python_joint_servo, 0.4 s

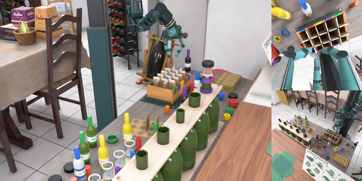R joints 60 3 121 37 -103 127, 295 -239 210, 0 -1 -100, -99 -15 1, 33, tips 0 -25 153, 22 13 153, -22 13 153. Torso joints 751. Base. Camera 180 -1754 751, -5 89 -44, 100 4 -4
arm.servo_j([1.039, 0.047, 2.110, 0.654, -1.800, 2.217])
arm.gripper.move(0.033)
arm.move_thumb(0.000, -0.025, 0.153)
arm.move_index(0.022, 0.013, 0.153)
arm.move_middle(-0.022, 0.013, 0.153)
torso.move(0.751)
base.move(0.000, 0.000, 0.000)

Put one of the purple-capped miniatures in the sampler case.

arm.servo_j([0.717, -0.065, 2.225, 0.568, -1.696, 2.372])
arm.gripper.move(0.030)
arm.move_thumb(0.000, -0.023, 0.152)
arm.move_index(0.020, 0.012, 0.153)
arm.move_middle(-0.020, 0.011, 0.152)
